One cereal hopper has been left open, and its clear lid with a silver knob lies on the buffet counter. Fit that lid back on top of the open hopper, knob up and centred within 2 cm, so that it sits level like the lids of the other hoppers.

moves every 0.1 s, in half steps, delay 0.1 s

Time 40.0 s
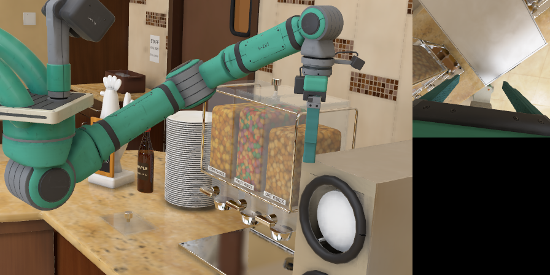C514 R563592595500600500481500402128e496565648

hold
R496500502
R491498509
R482498520500496500500e476490522
R471498532500492498500e455476536
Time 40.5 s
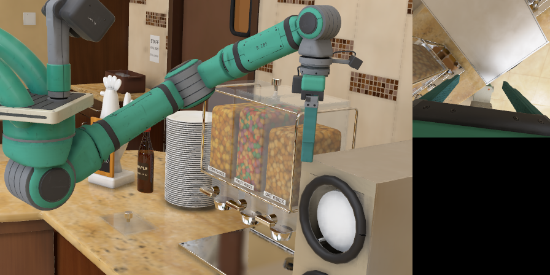C514 R562592596500600500482500402128e495565649

R456498546500486496500e438476553
R445500559500476496500e429488564
R437506569500470494500e420498573
R432512578500468494500e412506575
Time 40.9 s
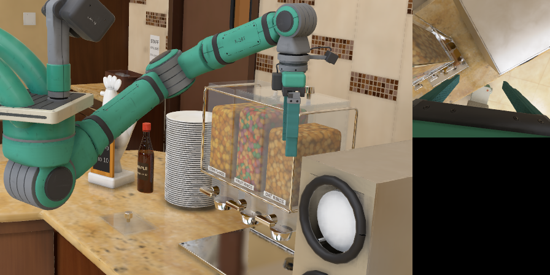C514 R551592607504600501496501400128e482561660

R432516582500466494500e407510572
R435522584500464494500e405512564
R434526582500466494500e402514558
R437530583502466496500e404518552
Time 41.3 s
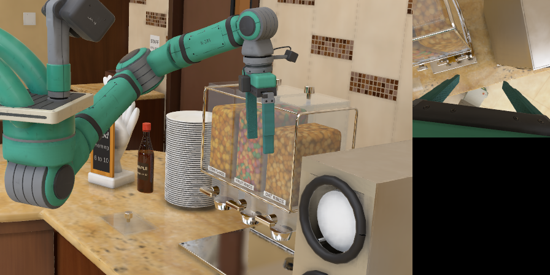C514 R536597625509600502522500403128e462563676

R439534583502466496500e405520544
R441538583502466496500e405522540
R441540583504466494500
R443542583504464494500
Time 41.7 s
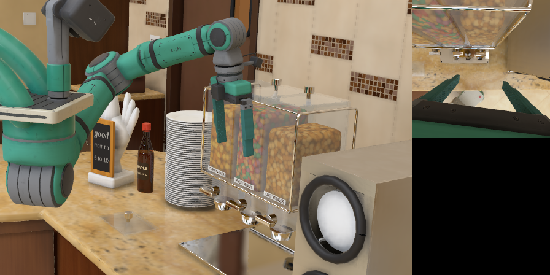C514 R523605643513599506547499412128e440567686

R443544583504464496500
R447548583506466496500e413524515
R446550581506466496500e415524511
R447552583506466496489e418528509
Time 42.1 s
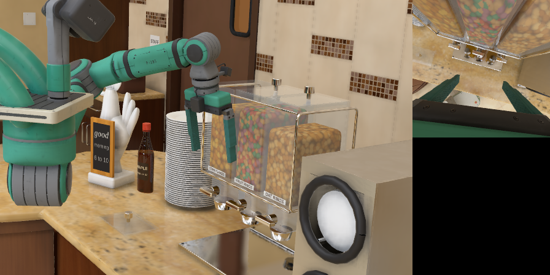C514 R510615662515598513569500427128e419574692

R448552582506466496500
R448554580506466498491
R448556580508466497500
R448558580508466497490e436528497
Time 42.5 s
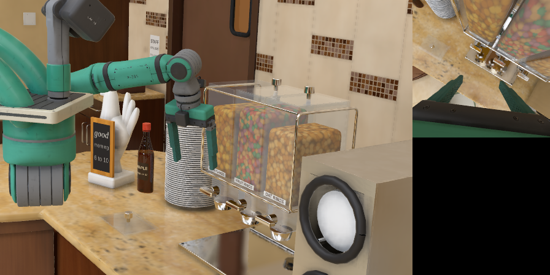C514 R499627680513597521585500448108e402581693

R450556580508464497500e441526495
R450556580508464497490e447528494
R448558580508466497500e451530494
R448556580508466499491e455530494
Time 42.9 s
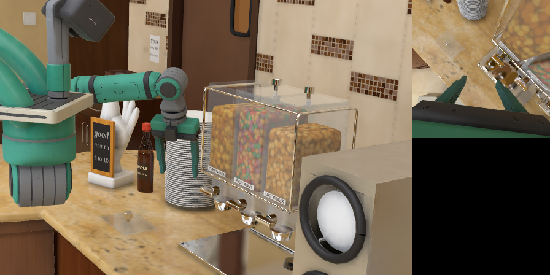C514 R488640698508595529596500473088e389588692

R448556578508466499500e463528493
R448556578508466499490e467528495
R448556580508466499500e471528494
R448558578508466501495
